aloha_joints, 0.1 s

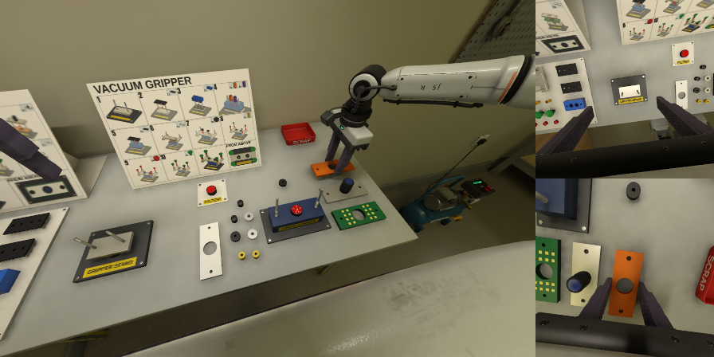R joints 107 54 -120 95 -81 74 -53, 484 -328 857, 0 0 -100, 100 -1 0, 51. L joints 126 63 -99 103 112 -109 43, 401 331 1083, 0 0 -100, 0 -100 0, 128. Torso joints 324. Base. Head -14 51. Camera 144 -19 1287, 61 -15 -78, -24 -97 0
[2.199, 1.097, -1.728, 1.801, 1.949, -1.895, 0.744, 1.00, 1.867, 0.950, -2.086, 1.650, -1.416, 1.290, -0.930, 0.40, 0.324, 0.000, 0.000, 0.000, -0.247, 0.890]

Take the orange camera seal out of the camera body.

[2.199, 1.096, -1.728, 1.800, 1.949, -1.895, 0.743, 1.00, 1.847, 0.947, -2.089, 1.645, -1.426, 1.270, -0.929, 0.32, 0.324, 0.000, 0.000, 0.000, -0.247, 0.887]
